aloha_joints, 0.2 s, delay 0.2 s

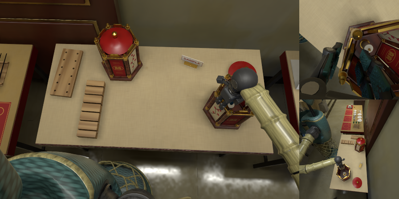R joints 96 86 77 120 87 83 -5, 559 -502 264, 1 1 -100, 63 -78 0, 40. Torso joints 780. Base. Camera 156 -255 1252, 33 8 -94, 19 -98 -1
[1.680, 1.505, 1.347, 2.093, 1.519, 1.456, -0.089, 0.36, 0.780, 0.000, 0.000, 0.000]

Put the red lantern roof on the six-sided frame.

[1.708, 1.509, 1.362, 2.095, 1.541, 1.493, -0.093, 0.36, 0.780, 0.000, 0.000, 0.000]
